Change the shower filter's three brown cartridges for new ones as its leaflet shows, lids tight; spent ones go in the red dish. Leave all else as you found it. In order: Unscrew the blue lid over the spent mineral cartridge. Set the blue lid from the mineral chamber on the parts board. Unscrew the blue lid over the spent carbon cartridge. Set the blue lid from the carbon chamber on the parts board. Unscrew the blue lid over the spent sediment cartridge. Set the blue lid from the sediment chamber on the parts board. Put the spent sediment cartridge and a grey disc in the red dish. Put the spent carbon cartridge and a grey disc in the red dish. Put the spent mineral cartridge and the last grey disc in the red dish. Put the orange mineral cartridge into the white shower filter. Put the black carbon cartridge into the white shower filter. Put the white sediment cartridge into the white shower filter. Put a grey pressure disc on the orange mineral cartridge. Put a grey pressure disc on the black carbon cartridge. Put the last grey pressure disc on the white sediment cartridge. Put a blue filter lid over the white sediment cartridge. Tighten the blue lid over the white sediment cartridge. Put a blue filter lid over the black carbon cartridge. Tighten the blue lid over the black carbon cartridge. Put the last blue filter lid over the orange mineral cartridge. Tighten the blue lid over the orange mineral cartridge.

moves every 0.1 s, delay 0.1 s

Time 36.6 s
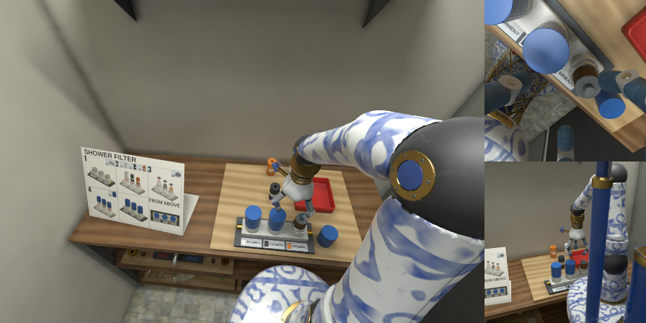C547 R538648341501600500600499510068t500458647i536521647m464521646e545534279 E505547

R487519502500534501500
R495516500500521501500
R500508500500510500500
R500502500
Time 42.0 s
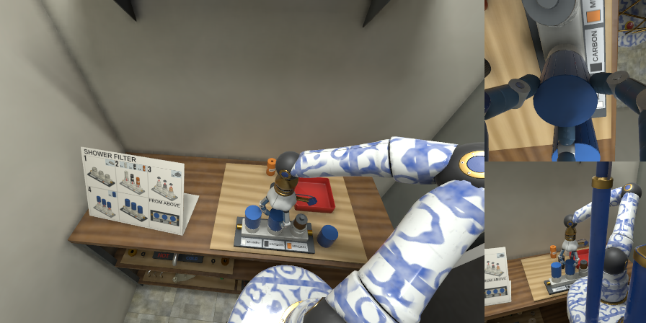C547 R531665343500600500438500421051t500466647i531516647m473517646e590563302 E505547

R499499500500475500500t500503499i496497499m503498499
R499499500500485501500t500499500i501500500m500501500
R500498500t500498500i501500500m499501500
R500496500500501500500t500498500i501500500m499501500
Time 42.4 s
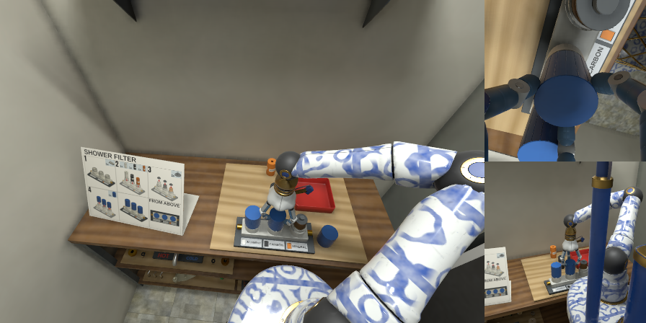C547 R531665343500600500475500403053t500465647i532517647m472518646e593567303 E505547

R500494500500515500500t500498500i502500500m498501500
R500492500500530500500t500495500i504502500m495503500e493487493
R501493499500544500500t500495500i505504499m494503500e489483492
R500495500499553500500t500496500i503503499m495502500e484479492
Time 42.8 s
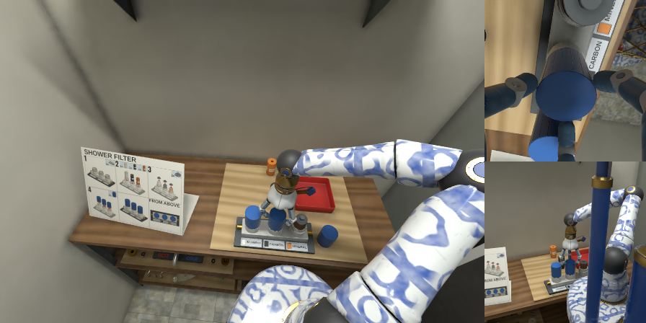C547 R531662343500600500455500411059t500462647i534518647m469519646e592564302 E505547

R500497500499556500500i501502500e479478493
R500498500499557500500m498500500
R500499500499558500500
R500500500500558500500i499500500e476482494
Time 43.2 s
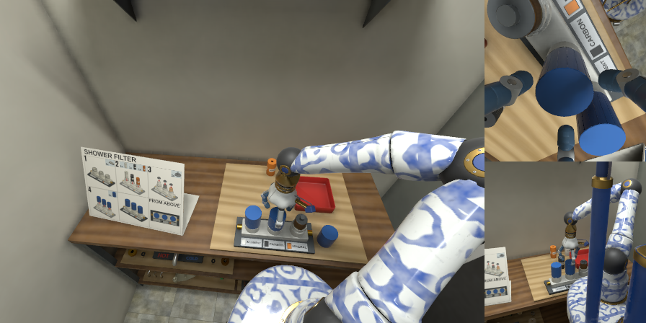C547 R531661343500600500401500485068t500458647i537521647m465521646e580552297 E505547

R500500500500557500500
R501500500499557500500
R501499500499558500500
R500499500500558500500e478488495
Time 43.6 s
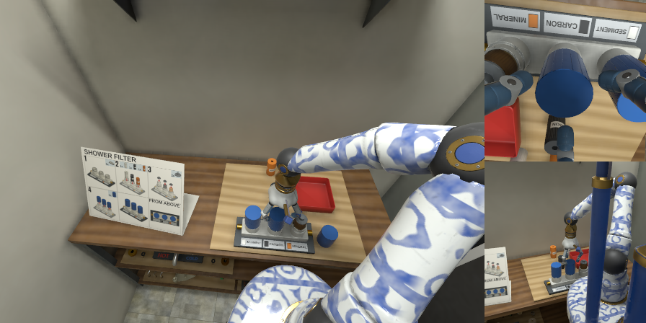C547 R532661343500600500418500558068t500458647i537521647m464521646e572547295 E505547

R500500500500557500500
R500500500500557500500
R500499500500557500500
R500499500500557500500
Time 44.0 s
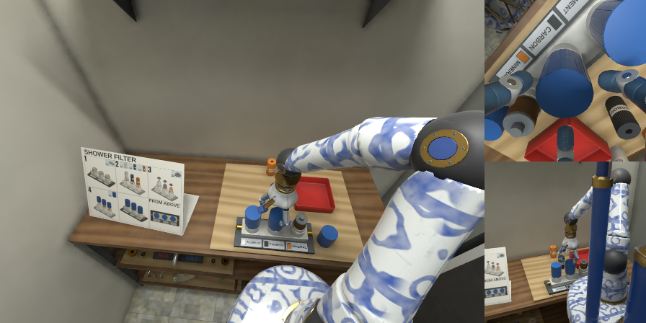C547 R531661343500600500493500600068t500458647i536521647m464521646e562542293 E505547

R501500500500557500500e486496497
R500500500500557500500
R501500500499557500500
R500500500500557500500
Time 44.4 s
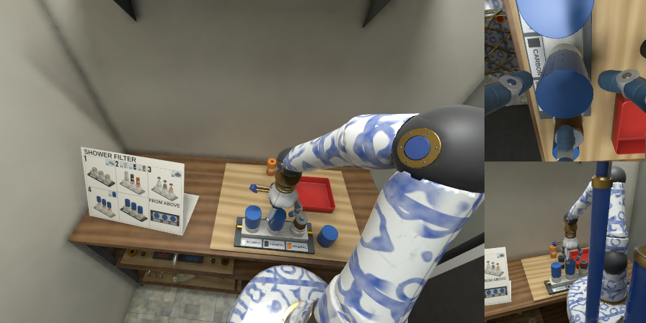C547 R532661343500600500572500570068t500458647i536521647m464521646e554539292 E505547

R500503500500557500500
R500506500500556500500t500503500i497498500m502499500
R500508500500549500500t500505500i496497500m504497500e494502505
R500507500500537500500t500505500i496497500
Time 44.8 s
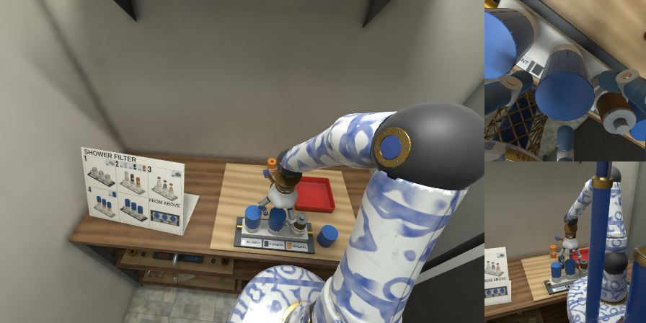C547 R532662343500600500600500491067t500459647i536521647m464521646e548539292 E505547

R501504499500521500500t500505500i495497500m504497500
Rt500506500i495497500m504498500
R500500500t500506500i495497500m504498500
Rt500502499i498499499m501499500
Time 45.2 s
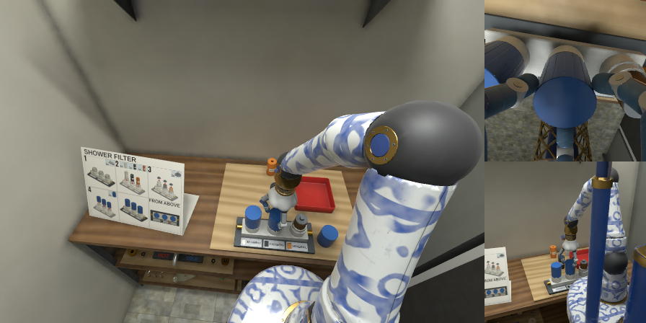C547 R532664343500600500590500456055t500465647i531518647m469518647e547539293 E505547

R500500500500497500500t500505498i493496498m507496498
R500500500500485500500t500510497i488493496m512493496
R500500500500470500500t500512496i485491495m515492495
R500499500500456500500i486491495
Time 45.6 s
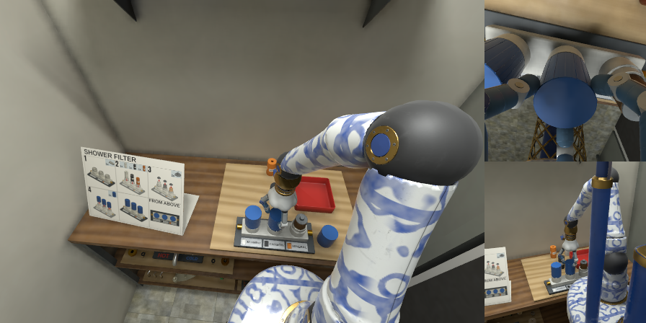C547 R531664343500600500594500465054t500466647i530518647m469518646e548539294 E505547

R500499500500448500500
R500499499501445500500t500511497e515502501
R500499499501443500500
R500499500500443500500
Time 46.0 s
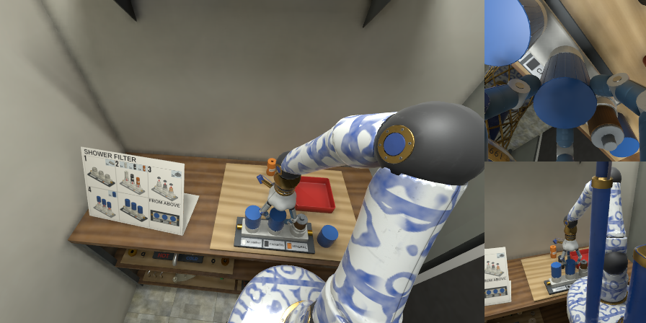C547 R532664343500600500593500538053t500466646i529517647m469518646e553540294 E505547

R499499500500444500500
R500499500500444501500e519506502
R500499500500444500500
R500499500500444500500e521508503
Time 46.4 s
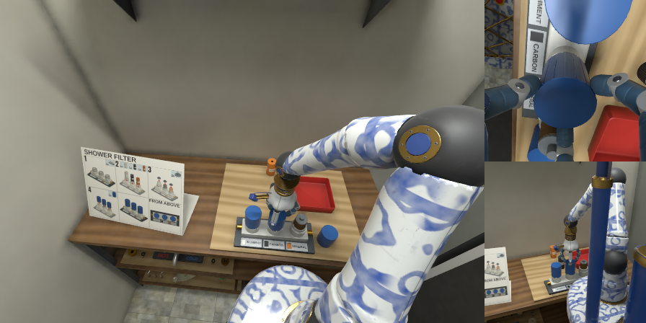C547 R531664342500600500532500595053t500466646i529517647m469517646e560542295 E505547

R499499500500443500500
R500499500500443501500
R500499500500444501500e525512504
R500499500501444500500
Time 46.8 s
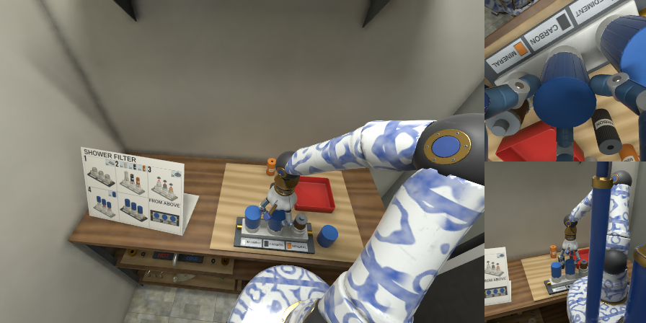C547 R531664342500600500448500586053t500466646i529517647m469517646e568546297 E505547

R500499500501443500500
R499499500500444500500e526518505
R499499500500444500500
R499499500500444501500
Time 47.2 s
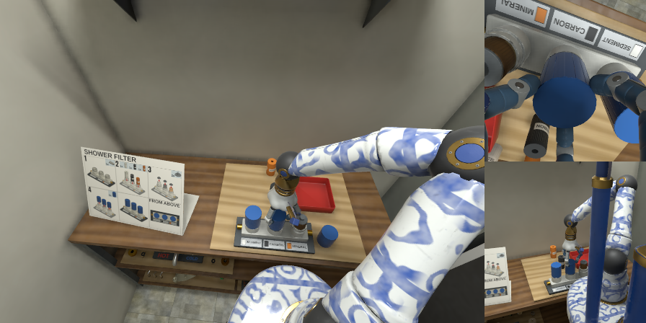C547 R532664342500600500400500507053t500466647i529516647m469517646e581554299 E504547

R499499500500443501500
R499499500501443500500e522522506
R499499500501445500500
R499499500500452500500
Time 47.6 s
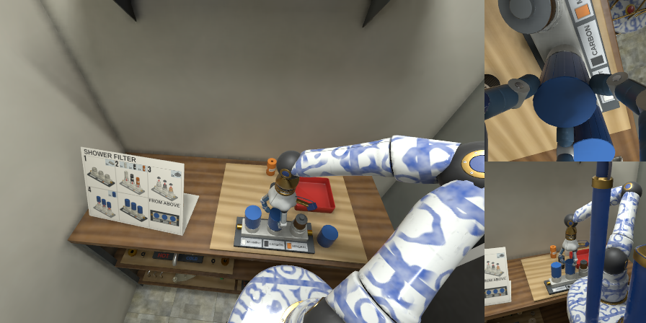C547 R532664342500600500423500436053t500466647i530516647m470517646e589561301 E505547

R499499500500462500500t500509498i489494497m510494497
R499499500500475500500t500503499i496498499m503498499
R499499499500486500500t500499500i501500500m499500500
R499498499500493501500t500498500i501500500m499500500
